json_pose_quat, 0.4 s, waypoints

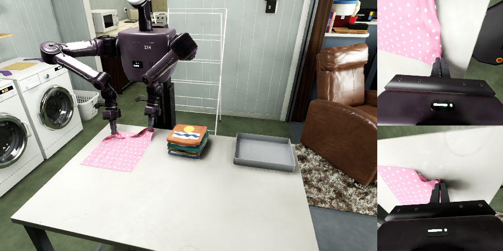R 369 -114 826, 34 13 -93, -94 1 -34, 3. L 316 74 840, 35 -9 -93, -94 0 -35, 2. Base. Camera 1370 522 1513, -84 -19 -51, -21 98 -1
{"right": {"position": [0.369, -0.114, 0.826], "rotation": [0.168, -0.701, 0.689, -0.075], "gripper": 0.003}, "left": {"position": [0.316, 0.074, 0.840], "rotation": [0.096, -0.688, 0.702, -0.156], "gripper": 0.002}, "base": [0.000, 0.000, 0.000]}

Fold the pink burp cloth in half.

{"right": {"position": [0.361, -0.113, 0.825], "gripper": 0.004}, "left": {"position": [0.307, 0.074, 0.830], "gripper": 0.004}, "base": [0.000, 0.001, 0.000]}
